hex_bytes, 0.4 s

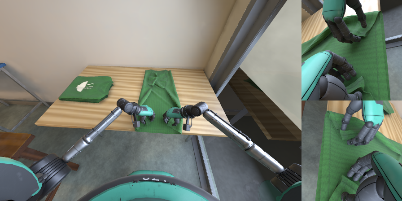R 118 556 306, 0 100 -1, -86 1 51, 31, tips 15 24 124, 21 70 125, 4 70 125, -13 70 122, -28 73 109. L -21 557 321, -1 100 0, -91 -1 -42, 32, tips 15 -23 124, 21 -70 126, 4 -70 126, -13 -70 122, -27 -73 109. Base. Head 3 46. Camera 1378, 0 75 66, 100 0 0

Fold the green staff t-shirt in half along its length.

8008018007F47EC81BAC78008008008008008008008008008008008008008008007FF80880C800800800AA0800800800800800800800800800800800800800800800800800800800800
